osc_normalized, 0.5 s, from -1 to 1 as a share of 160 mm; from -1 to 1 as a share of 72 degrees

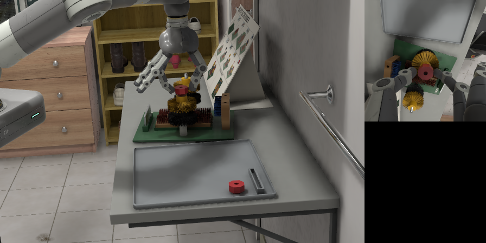R 461 408 168, 0 0 -100, -86 -51 0, 41, tips 0 -34 176, 30 122 159, 0 30 178, -30 125 157. Camera 1124 -1166 690, -37 86 -35, 93 37 -5

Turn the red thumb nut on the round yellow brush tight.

[-0.011, -0.002, 0.005, -0.006, -0.005, -0.245, 0.77, 0.000, 0.063, -0.026, 0.000, -0.040, 0.031, 0.000, -0.112, -0.045, 0.000, -0.038, 0.033]
